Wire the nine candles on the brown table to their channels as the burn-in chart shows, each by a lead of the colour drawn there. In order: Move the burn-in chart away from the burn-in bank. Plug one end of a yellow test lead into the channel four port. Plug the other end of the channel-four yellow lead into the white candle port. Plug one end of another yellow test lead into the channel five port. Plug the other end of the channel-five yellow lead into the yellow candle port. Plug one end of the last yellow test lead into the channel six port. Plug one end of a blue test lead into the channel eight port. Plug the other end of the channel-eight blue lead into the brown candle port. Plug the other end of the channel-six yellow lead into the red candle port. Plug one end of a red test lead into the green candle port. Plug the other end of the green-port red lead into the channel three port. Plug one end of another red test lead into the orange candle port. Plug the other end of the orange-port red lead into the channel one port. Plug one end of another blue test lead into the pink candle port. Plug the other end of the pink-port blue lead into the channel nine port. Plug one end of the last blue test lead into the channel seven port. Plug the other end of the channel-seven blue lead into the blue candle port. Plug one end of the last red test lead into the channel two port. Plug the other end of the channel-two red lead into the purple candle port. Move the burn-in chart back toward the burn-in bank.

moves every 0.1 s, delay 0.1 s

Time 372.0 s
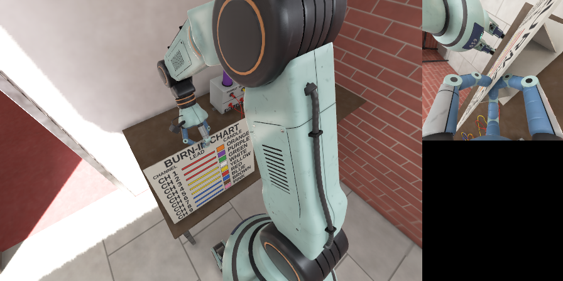C554 R499619329531585456451553569002t500489633i505506632m494505631e521518298 E472554

hold
hold
R500500500
hold
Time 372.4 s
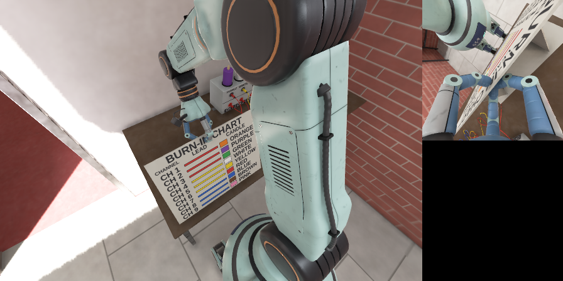C554 R500615330531585457451553569001t500490633i505505632m494505631e523517296 E472554

Rt500511492i491491492
R501499501
R503497503500500500500
R507496505501500500500
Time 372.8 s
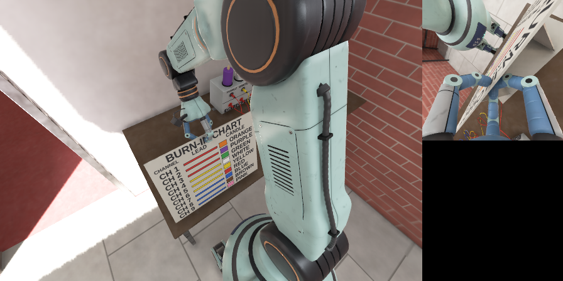C554 R501615330531585457451553569001t500490633i505505632m494505631e523517296 E472554

R511495507502500501500
R516494510502500501500
R521494514502500502500
R527495518503500502500
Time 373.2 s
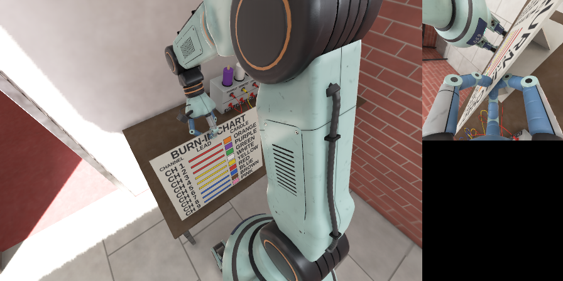C554 R505613334529586459450551571001t500490633i505505632m494505631e526516295 E472554

R533494522505500502500t500511491i492491492
R536493524505500503500
R536493524505499503500m510493491
R537494524505499503500
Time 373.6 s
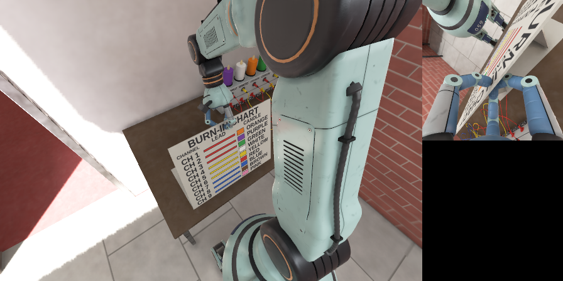C554 R518611343525590464448544574001t500490633i505505632m494505631e532514295 E472554

R536494524505500503500i490492491
R537494524505500503500
R537495524505500502500
R536495524505500502500
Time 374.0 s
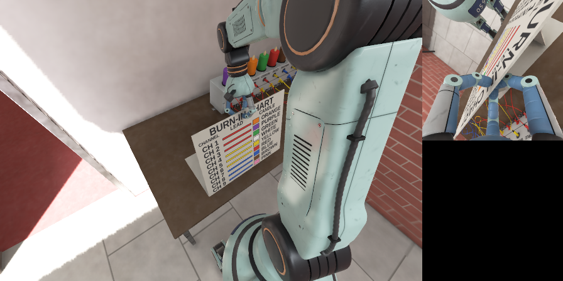C554 R534609353520593470446536576001t500490632i505505632m494505631e538513295 E472554

R536496525505500502500t500510492
R534496528505500502500
R530497531503500501500
R526498534502500500500t500509493
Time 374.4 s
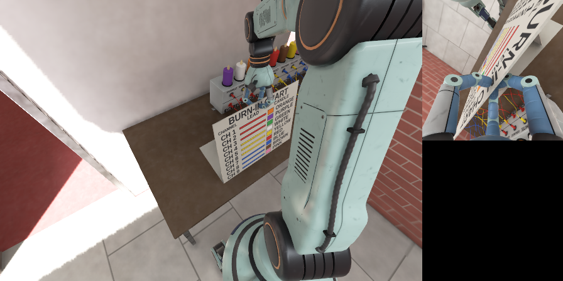C554 R550608365516596477445528579001t500490632i505505632m494505631e543514299 E472554

R523500537
R521500538
R520500538
R519506536
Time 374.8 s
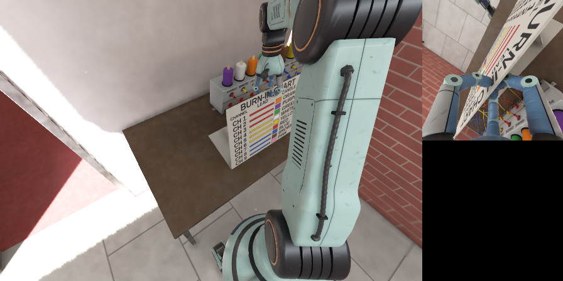C554 R560607381515596478445526579001t500490632i505505632m494505631e547522311 E472554

R517516533
R512522524
R506523512
R502519503
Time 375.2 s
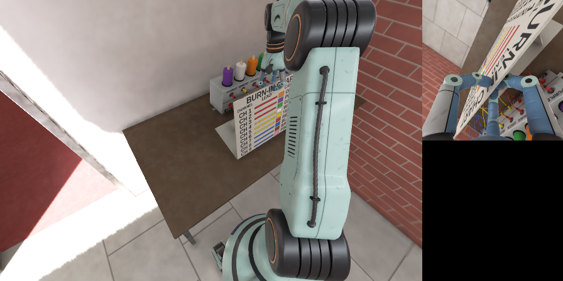C554 R568613394515596478445527579001t500490632i505505632m494505631e551533324 E472554

R500515500
R499510500
hold
R500500500
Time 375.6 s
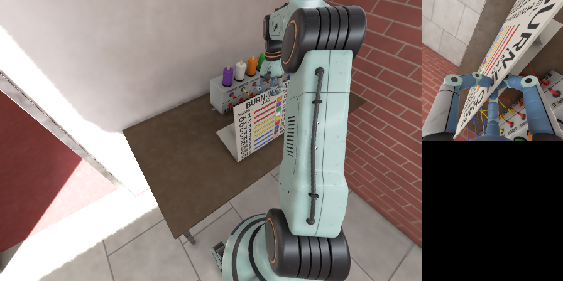C554 R568620395515596479445526579001t500490632i505505632m494505631e551535326 E472554

Rt500509494
R500499500500500501500
hold
hold
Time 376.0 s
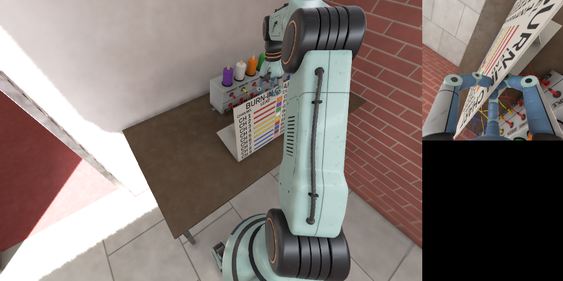C554 R568621395515597479445526579001t500490632i505505632m494505631e551535326 E472554

Rt500505497i495496496m505496496
R500498500t500500499i499500500m501500500
R498498502t500498500i502501500m498501500
R496500505t500496500i504502500m496502500
R492504510t500489501i510505500m491504500
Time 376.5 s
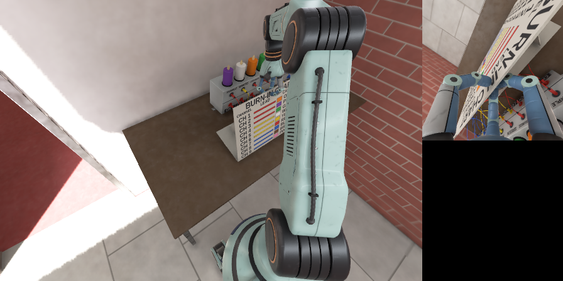C554 R568620396515597479445526579002t500489633i506506633m493506632e551535326 E472554

R490506514t500488500i514506499m488506500
R489508517i511504500
R488509517t500497499i506502500m493503500
R488510516m497501501
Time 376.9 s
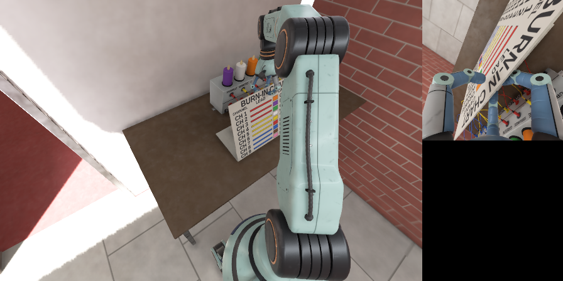C554 R564622401515597478445526579028t500477633i518512632m482512632e550541331 E472554

R489509515m499500501
R491507513
R492506511
R494500508
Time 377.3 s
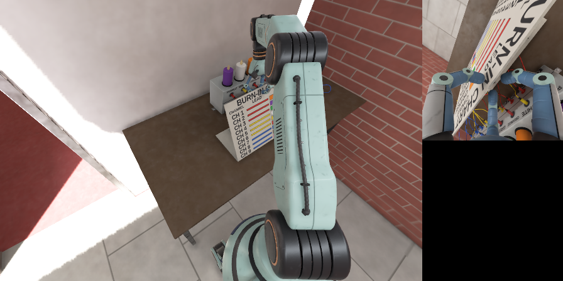C554 R559626408515596478445526579032t500476632i520512632m479512633e548549336 E472554

R496493506
R496485507
R494480509
R494476509
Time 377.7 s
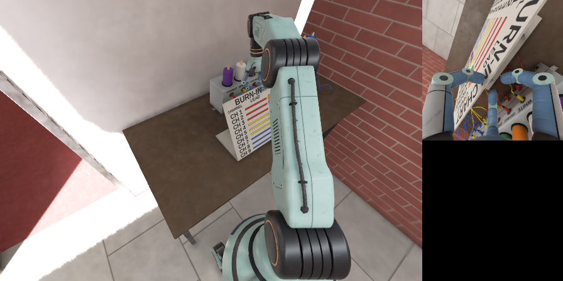C554 R557625411515597478445526579032t500476632i520512632m479512633e547553339 E472554

R495476507
R497485503
R499495501
hold
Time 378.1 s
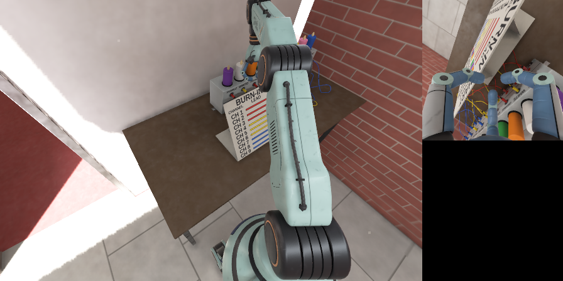C554 R555614414515597479445526579031t500476632i520512632m479512633e546557341 E472554

R500500500
R500498499t500494500i505503500m495503500
R500488497t500491502i508504502m492504501
R499476494
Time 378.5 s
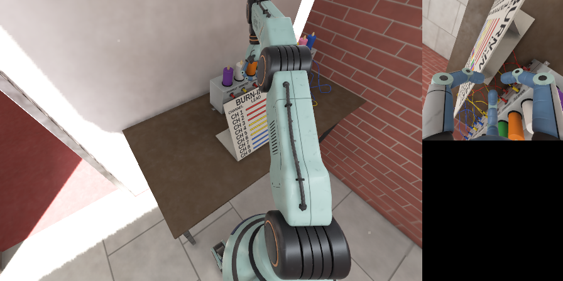C554 R555614414515597479445526579034t500475632i521513632m478513633e546557341 E472554

R496466484t500496501
R493461473i502501500
R490459461
R489461454500500500500
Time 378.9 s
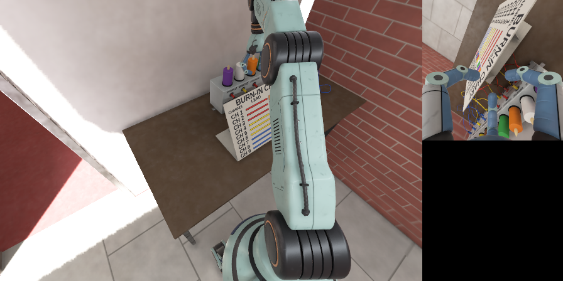C554 R554603409515597479445526579048t500467634i528516634m472516634e545545334 E472554

R489468454
R490476459
R492484469
R494490478
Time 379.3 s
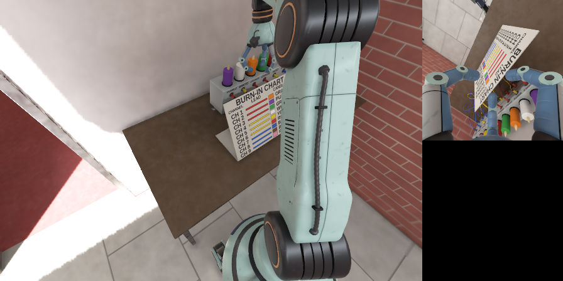C554 R549587389515597480445525579049t500467634i529516634m472516634e543525315 E472554

R497496489
R500499496
hold
hold
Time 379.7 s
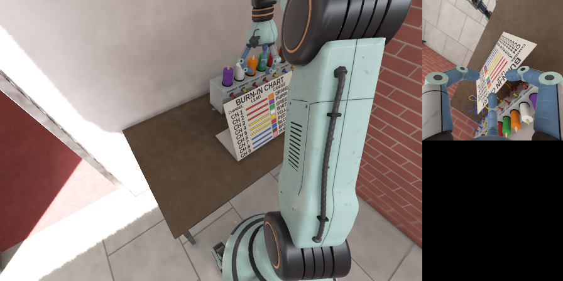C554 R547584382515597479445526579049t500467634i529516634m472516634e543520309 E472554

hold
hold
hold
hold
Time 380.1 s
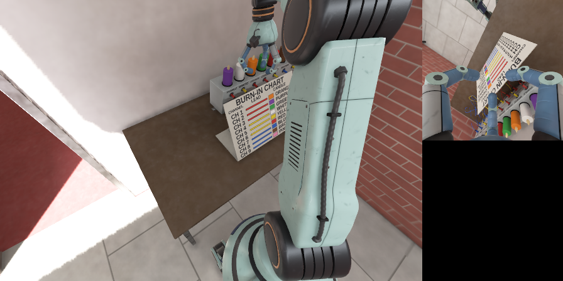C554 R547584382515597479445526579049t500467634i529516634m472516634e543520309 E472554

hold
hold
hold
hold
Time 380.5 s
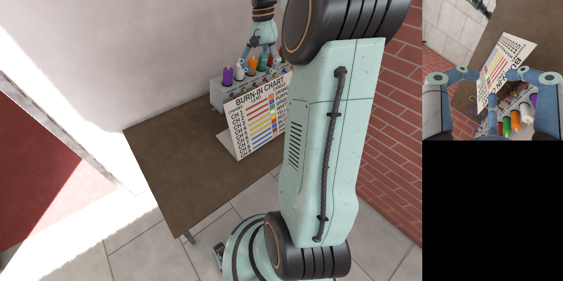C554 R547584382515597479445526579049t500467634i529516634m472516634e543520309 E472554

done
